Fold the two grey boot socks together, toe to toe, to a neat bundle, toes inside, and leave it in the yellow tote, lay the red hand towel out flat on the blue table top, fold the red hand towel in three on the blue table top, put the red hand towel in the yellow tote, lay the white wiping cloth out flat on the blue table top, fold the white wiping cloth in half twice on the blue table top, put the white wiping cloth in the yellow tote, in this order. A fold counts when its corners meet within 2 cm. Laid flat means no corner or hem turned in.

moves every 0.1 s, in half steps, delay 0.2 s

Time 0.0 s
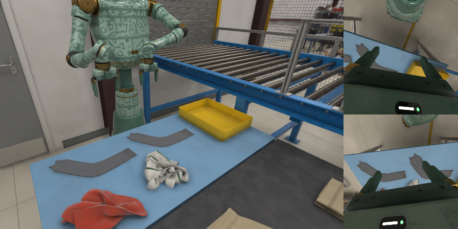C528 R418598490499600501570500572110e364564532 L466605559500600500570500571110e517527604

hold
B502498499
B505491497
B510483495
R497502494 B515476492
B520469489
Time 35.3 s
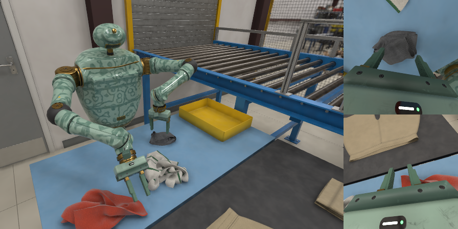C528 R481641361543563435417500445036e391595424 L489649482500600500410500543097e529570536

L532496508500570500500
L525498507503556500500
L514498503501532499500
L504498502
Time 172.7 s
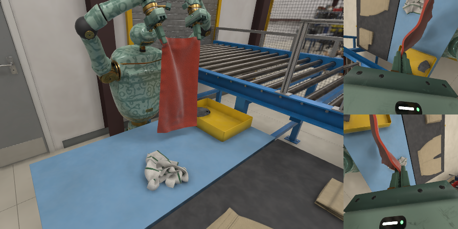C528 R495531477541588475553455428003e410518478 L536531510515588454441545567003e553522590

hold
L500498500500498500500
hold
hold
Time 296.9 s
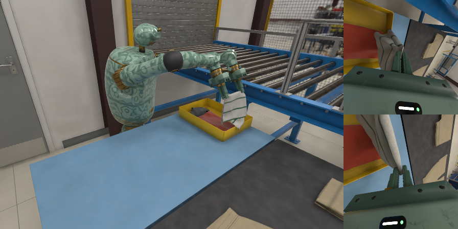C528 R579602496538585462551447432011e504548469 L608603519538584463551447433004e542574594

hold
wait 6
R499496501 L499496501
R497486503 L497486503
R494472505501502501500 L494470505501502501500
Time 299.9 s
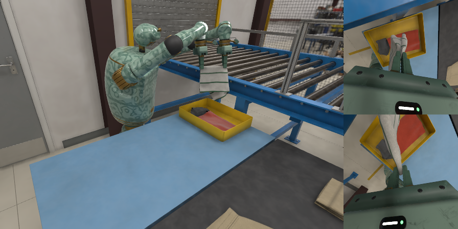C528 R549575547512599492515490402011e504535492 L586575553512599492515490402004e539546611

hold
L499498501
hold
L499496501
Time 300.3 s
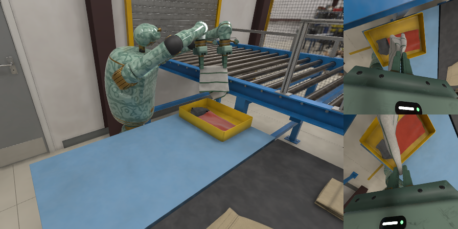C528 R549575547512599492515490402011e504535492 L586575553512599492515490402004e539546611

hold
hold
hold
hold
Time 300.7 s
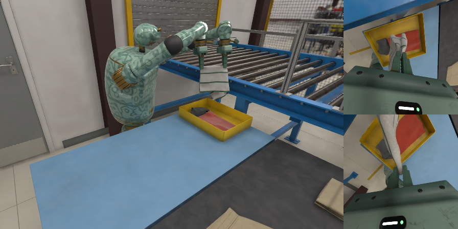C528 R549575547512599492515490402011e504535492 L586575553512599492515490402004e539546611

B500500494
B499498482
L499500499 B498497470
B497496459
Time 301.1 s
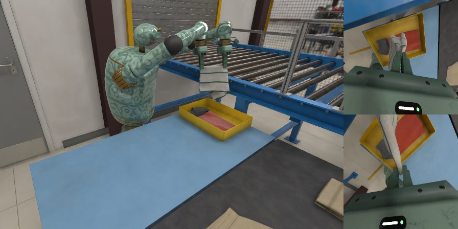C528 R549575546512599491514490402011e503535492 L586575552512599492514490402004e539546611

B497494448
B496493439
B495493433
B495493429
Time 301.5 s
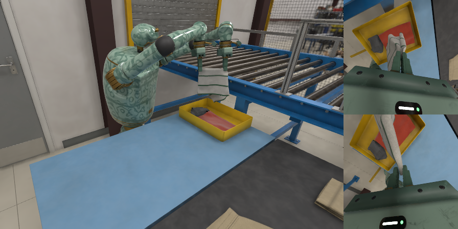C528 R544575530511599490502490401011e492535482 L581575532511599490502490401004e542546596

B495492426
B495492426
B495493428
B496493433
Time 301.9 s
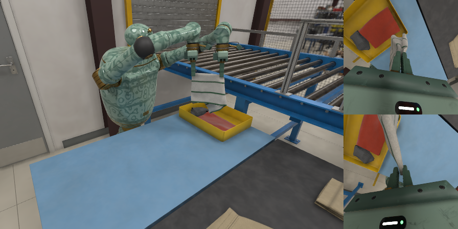C528 R531575504509599488480490402012e470535468 L568575497508599488480490402004e543546568

L498498504499502499500 B496493440
B496494448
L499498501 B497496458
B499497469
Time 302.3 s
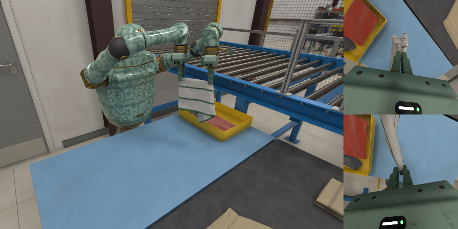C528 R514575483506599487460490409012e446535460 L548575468506599487460490409004e539546543

B499498482
hold
hold
hold
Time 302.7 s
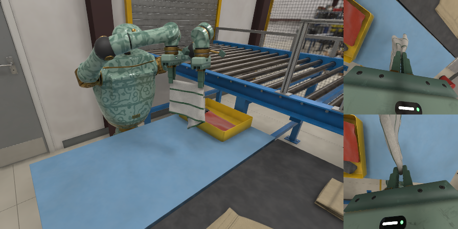C528 R504575474505599486452490413012e435535458 L537575456505599486451490413004e535546532

hold
hold
hold
hold
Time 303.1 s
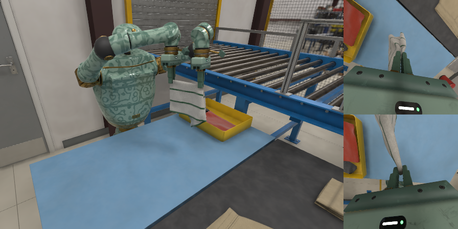C528 R504575474505599486452490413012e435535458 L537575456505599486451490413004e535546532

hold
hold
hold
hold
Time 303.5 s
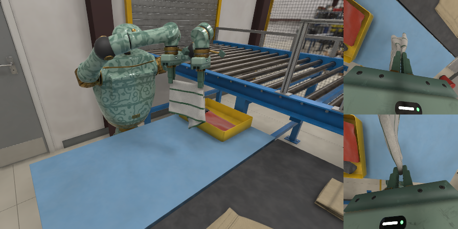C528 R504575474505599486452490413012e435535458 L537575456505599486451490413004e535546532

hold
hold
hold
hold
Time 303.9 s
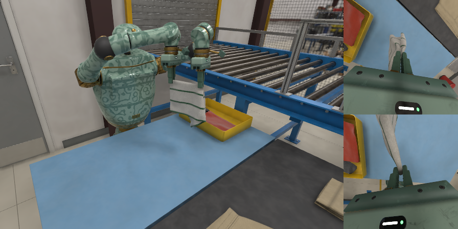C528 R504575474505599486452490413012e435535458 L537575456505599486451490413004e535546532

hold
hold
hold
hold
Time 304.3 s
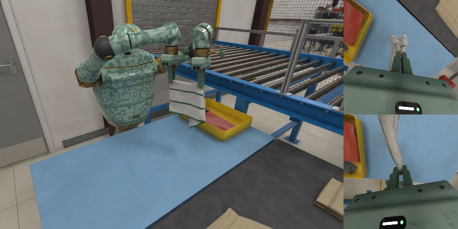C528 R504575474505599486452490413012e435535458 L537575456505599486451490413004e535546532

hold
hold
hold
hold
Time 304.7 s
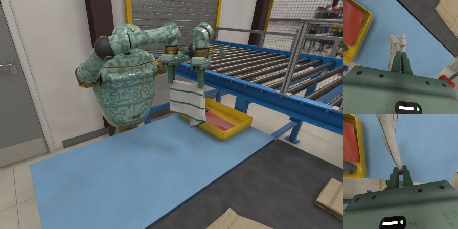C528 R504575474505599486452490413012e435535458 L537575456505599486451490413004e535546532

hold
hold
hold
hold
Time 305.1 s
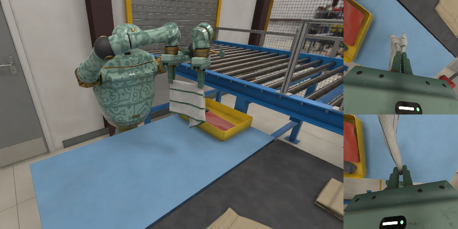C528 R504575474505599486452490413012e435535458 L537575456505599486451490413004e535546532

hold
hold
R502532526503512500500 L494534514503512500500
R507570551507524499500 L488570525508524500500
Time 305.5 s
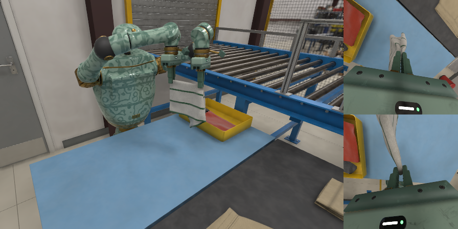C528 R504575474505599486452490413012e435535458 L537575456505599486451490413004e535546532

R507594564508528500500 L485594531510528502500
R498604562510530502500 L475604529508530503500
R476606542508528503500 L454608515508528506500
R455606517507524505500 L436606496507524507500
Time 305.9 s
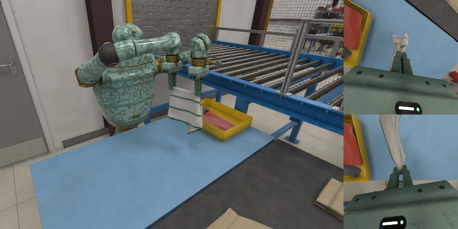C528 R505588483502599489439493421012e440543457 L534588461503599489439494421004e542554535

R442602499505520506500 L426602482504520507500
R435596489503516509500 L422598474501516507500
R430590478500510508500 L422590469498510507500
R423584467497504508500e458554455 L419584463497506508500
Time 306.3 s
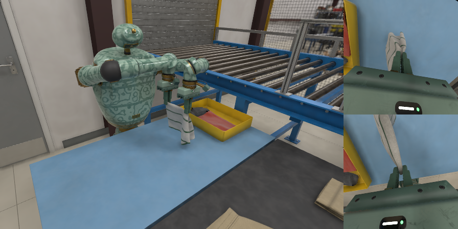C528 R497612488498600494425494434012e440558448 L522612460497600494425494434004e544568532

R419580460494502508500 L420580457494502508500e459570456
R418576456494500508500 L420578454493500507500
R421574456494500508500 L421578453493500507500
R420574454494500508500 L421576453491500508500
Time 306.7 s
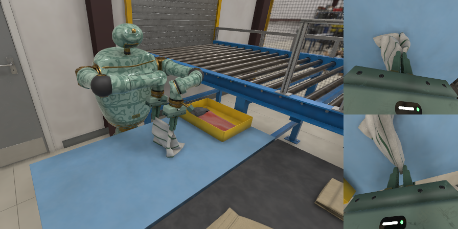C528 R481632481491599492423488438012e431570438 L504632453490599493423488438004e537582523

R420574454494500508500 L420576454491500508500
R422572457494500508500 L422574455491500505500
R431564463494500508500 L432566459493500504500
R446548471496500504512 L447550467494498505520
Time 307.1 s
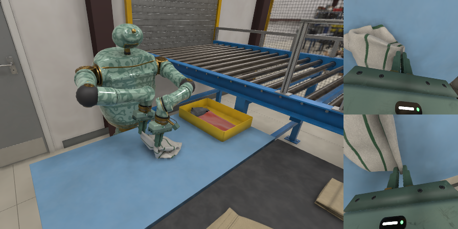C528 R463649471485598488424481438012e418578431 L486649442484598489423481439004e524595515

R464524479497500503500 L465526477
R478506485499500501526 L479504484497500500517
R486498488 L486496488497500500500
R489496491 L490496490
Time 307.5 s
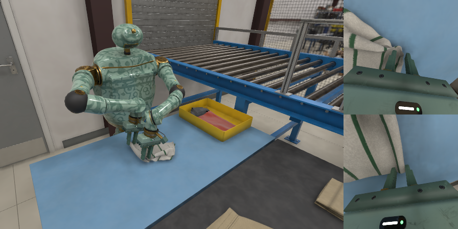C528 R450660464481597485424476439024e409582428 L473661435481597486424476439024e511602510

L495498494
R497498500
hold
hold
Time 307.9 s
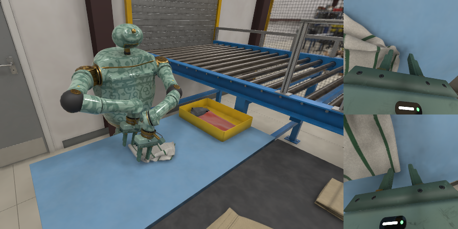C528 R448660462481597485424476439040e406582427 L471660433481597485424476439040e508601508

hold
hold
hold
L499498499
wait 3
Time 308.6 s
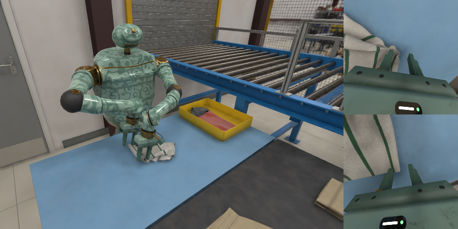C528 R448660462481597485424476439040e406582427 L471660433481597485424475439040e507601508

R501464501 L508462509500506497500
R503432503501500499497 L522430518499516496497
R508446506503502497500 L554440540498538489497
R512474508506502495500 L584466564498558483500
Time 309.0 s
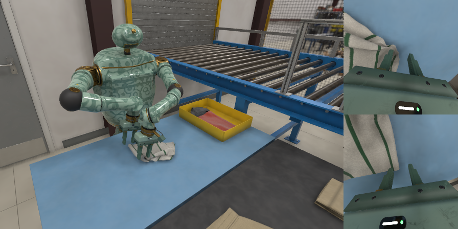C528 R448655462482597485424476439040e405580427 L472655434482597485422476442039e509599508

R515490505505502493500 L601480573501568480500
R517494506505502493500 L603484576502572482500e583468551
R515494508506502492500 L602484577505574485500e577468557
R517494509506502492496 L602486577506576483497e570462558
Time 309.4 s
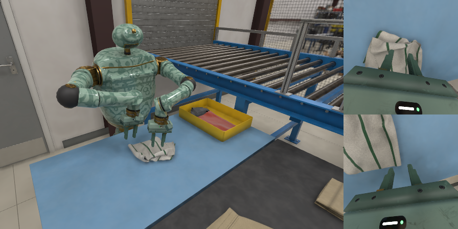C528 R451649463486598488423482439037e403576427 L491648447489599490402487482037e527591516

R529496511506502495500 L600488579506580486500
R545498513506504495500 L599488580506586489500
R566500518505506493500 L595490579506594492500
R583502522505508493500 L586490575505602493500
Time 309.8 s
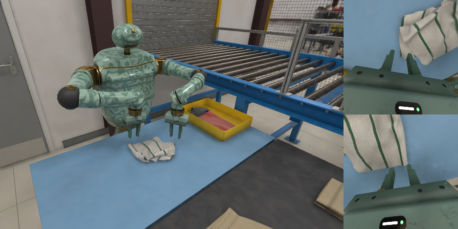C528 R457648465491599493421489440033e404577427 L513645464497600496409498541034e543583529

R597504522503508494500 L578492572504604496500
R607504524500508494500 L571496568504604499500
R611504525500508494500 L567496566503604500500
R614506526503508494500 L563496565501602499500
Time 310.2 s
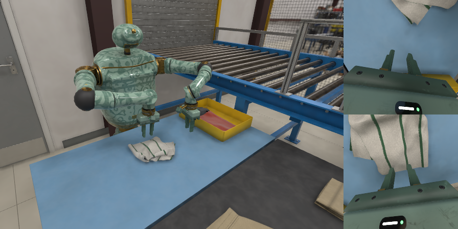C528 R476649469494600497417493445033e418581431 L531643480500600499463501593034e554576545

R608514525503508494500 L559496560501596499500
R594522522502508496500 L552496553501586501500
R558530512 L531498531501554501500
R520534504499502496500 L510498510
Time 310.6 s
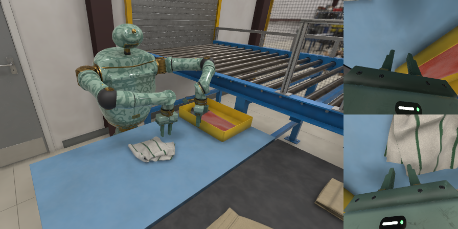C528 R500651475496600499413496450033e437584442 L545643493500600499537501593034e559571561

R501524499 L499498501501502499500
L497498500501500499500
hold
R499498501500500500500
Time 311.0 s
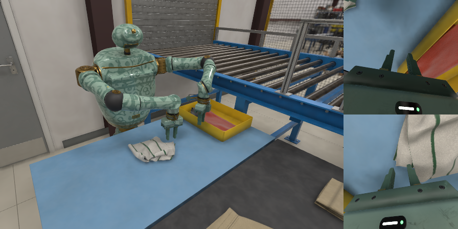C528 R505657476498600499412498452033e442588447 L548643496500600500552500586034e560570565

R499504501
R501524501
R504544502
R504542502
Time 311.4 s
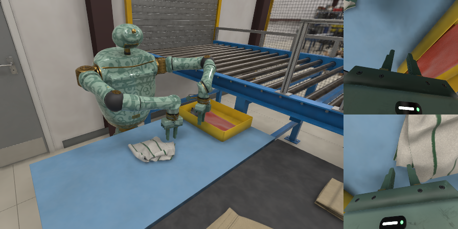C528 R505658476498600499412498452033e442589447 L548643496500600500552500586034e560570565

R500528500
R499516499
R500514500
R500510500
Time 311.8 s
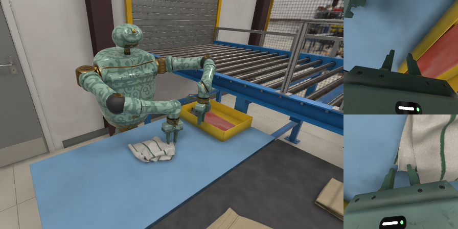C528 R506665476498600498412497452033e443593448 L547642496500600500552500586034e560570565

R497506500501500499488 L501500499
R496504498
R494504497501500499489
R492504497501500501500
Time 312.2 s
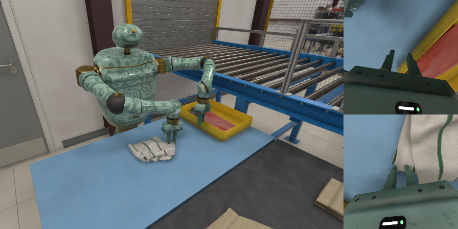C528 R506664476498600498412497452022e443593448 L548643496500600500552500586034e560570565

R492504497500500503494
R490504495499500501494
R492504497
hold
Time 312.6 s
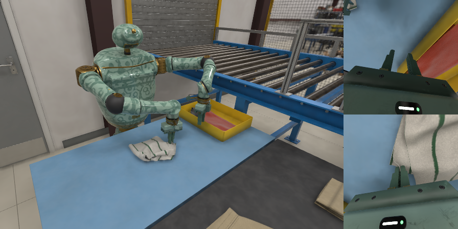C528 R505664475497600498412497452002e442593447 L548643496500600500552500586034e560570565

R496504498
hold
hold
R478470485
R455436469 L496500498
